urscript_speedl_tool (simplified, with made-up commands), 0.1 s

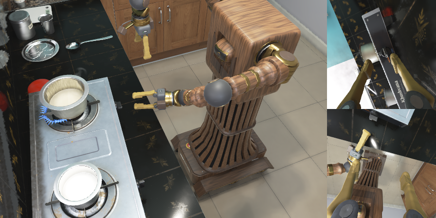R -84 760 960, 0 100 0, -37 0 93, 100. L -113 956 848, -100 4 -5, 5 99 -11, 45. Camera 1049, 0 77 64, 100 0 0

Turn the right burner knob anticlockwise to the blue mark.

right: speedl(in_tool([0.000, 0.000, 0.000, 0.00, 0.00, 0.00]), a=5)
right: rq_move(0)
left: speedl(in_tool([0.018, 0.030, 0.043, 0.06, -0.49, -0.24]), a=5)
left: rq_move(139)
